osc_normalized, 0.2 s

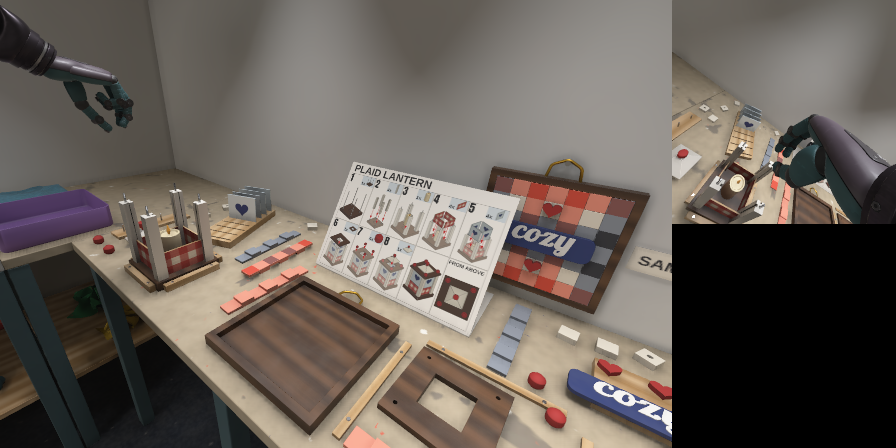R 414 153 368, 27 4 -96, 95 13 28, 12, tips 15 33 124, 23 60 126, 6 60 125, -10 40 66, -22 39 59. Base. Camera 239 -646 466, 67 62 -41, 69 -72 4

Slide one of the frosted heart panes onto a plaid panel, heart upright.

[0.033, 0.030, 0.002, 0.011, 0.018, 0.015, 0.74, 0.000, 0.000, 0.000, 0.000, 0.000, 0.000, 0.000, 0.000, 0.000, 0.000, 0.000, 0.000, 0.000, 0.000, 0.000, 0.000, 0.000, 0.000]
